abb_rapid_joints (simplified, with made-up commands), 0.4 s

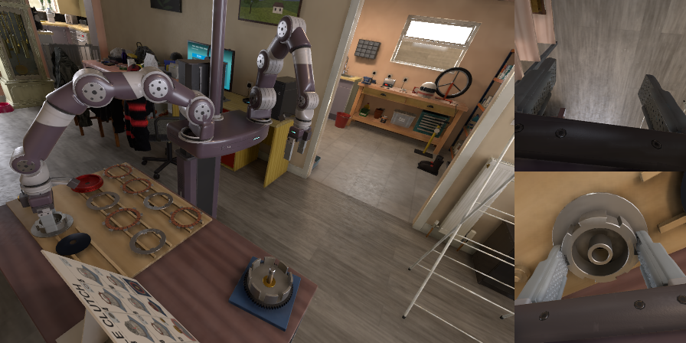R joints 106 60 22 62 0 36 -4, -76 -660 35, 0 -1 -100, 98 -21 0, 77. L joints -16 4 22 122 0 31 16, 332 108 239, 0 0 -100, 0 100 0, 94. Torso joints 787. Base. Camera 750 -718 665, -50 70 -51, 75 65 15
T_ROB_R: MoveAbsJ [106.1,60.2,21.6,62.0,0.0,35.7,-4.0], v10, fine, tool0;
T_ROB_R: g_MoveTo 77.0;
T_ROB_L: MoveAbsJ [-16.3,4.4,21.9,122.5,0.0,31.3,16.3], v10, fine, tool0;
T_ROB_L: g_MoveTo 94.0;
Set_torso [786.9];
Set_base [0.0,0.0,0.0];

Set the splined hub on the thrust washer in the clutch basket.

T_ROB_R: MoveAbsJ [106.1,57.3,21.7,63.9,0.0,36.6,-4.1], v30, fine, tool0;
T_ROB_R: g_MoveTo 67.0;
T_ROB_L: MoveAbsJ [-16.2,4.4,21.9,122.5,0.0,31.3,16.1], v10, fine, tool0;
